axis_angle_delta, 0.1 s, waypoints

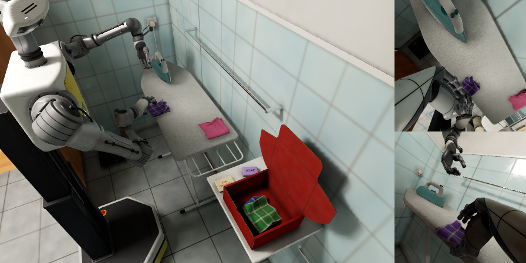R 421 342 62, 41 47 -78, 74 33 59, 62, tips 12 12 134, 25 90 135, 7 90 135, -11 91 131. L 503 484 260, 0 -93 -38, 1 -38 93, 22, tips 15 -31 134, 25 -69 136, 7 -70 135, -11 -70 131. Base. Camera 283 -881 999, 24 67 -70, 92 -39 -6

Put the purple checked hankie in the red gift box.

right position: 0.2 0.3 -1.2; rotation: 0.60 -0.49 0.64 0.9; gripper: 6.2; thumb: 0.0 0.0 0.0; index: 0.0 0.0 0.0; middle: 0.0 -0.1 0.0; ring: 0.0 0.0 0.0
left position: 0.0 0.0 0.1; rotation: 0.99 -0.04 0.14 0.3; gripper: 2.2; thumb: 0.0 0.0 0.0
base: -0.1 0.0 0.0
